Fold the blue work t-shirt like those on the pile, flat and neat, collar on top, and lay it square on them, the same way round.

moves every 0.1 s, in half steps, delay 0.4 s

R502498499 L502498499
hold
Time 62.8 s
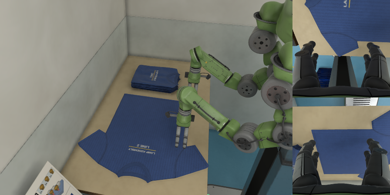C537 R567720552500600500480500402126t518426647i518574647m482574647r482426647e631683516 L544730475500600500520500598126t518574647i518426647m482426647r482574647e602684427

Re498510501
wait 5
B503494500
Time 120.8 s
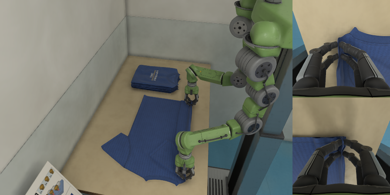C537 R578773594507600498598493480000t518497647i518512646m482510646r482493646e633692551 L548773447507600499402507520000t518501646i518485647m482488647r482505646e618698466

Rt500479499i500516500m500518500r500479500 Lt500521500i500486500m500484500r500523501
Rt500475500i500521501m500521501r500477501 Lt500527501i500481501m500481500r500525501
Rt500485501i500515502r500483502 Lt500515501i500486502m500486501r500517501
Rt500495501i500505501m500506501r500494501 Lt500506500i500495500m500494500r500506500
Lm500499500
Rm500498500 Lt500499500i500501500
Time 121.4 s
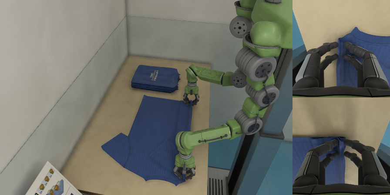C537 R578773594507600498598493480030t518477646i518523646m482523646r482477646e633692551 L548773447507600499402507520029t518522646i518477646m482477646r482523646e618698466

Rr500501500 Lr500499500
hold
hold
hold
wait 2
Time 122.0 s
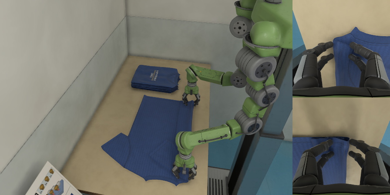C537 R578773594507600498598493480040t518472647i518528647m482528646r482471647e633692551 L548773447507600499402507520040t518528646i518472646m482471646r482528646e618698466

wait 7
R500490500 L500492500
R500482500 L500482500
R500474500 L500474500
R500468500 L500468500
R498462501501500502500 L498462501
R494458502e504500498 L494458501499500503500
R488456503501500502500e500504500 L488456503500500504500
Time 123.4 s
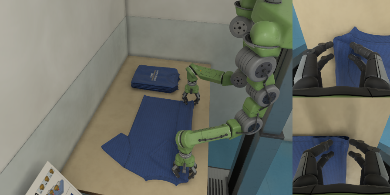C537 R578770594507600498598493480040t518472647i518528647m482528646r482471647e634692550 L548770447507600499402507520040t518528646i518472646m482471646r482528646e618698466

R480458504500500504500e495504504 L482458503502500504500
R474460505500500504500 L474460505502500504500
R470464506500500504500 L470464506502500504500
R467468505500500504500 L467468505502500504500
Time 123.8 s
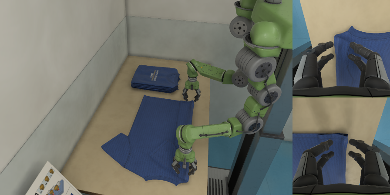C537 R577762594506600499598494480040t518472647i518528647m482528646r482471647e635691550 L547762447505600498402506520040t518528646i518472646m482471646r482528646e618697466

R469474504502500504500 L469474504502500504500
R476480506 L476480506
R485486504499500503500 L485486504501500502500
hold
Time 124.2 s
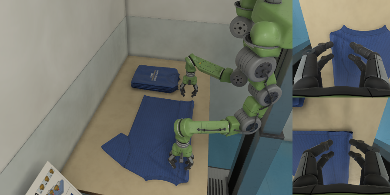C537 R571754596502600499598498480040t518472647i518528647m482528646r482471647e633691552 L541754448502600499402502520040t518528646i518472646m482471646r482528646e615697465

R500498500
L502500499
hold
B501500500
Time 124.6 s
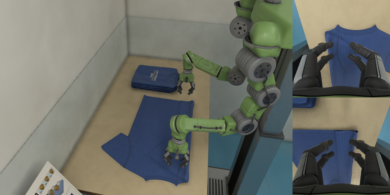C537 R566750597500600499598500480040t518472647i518528647m482528646r482471647e629691554 L536750449501600500402501520040t518528646i518472646m482471646r482528646e611697464

B508500500
R500500500 B521500500
B534500500
B542500500
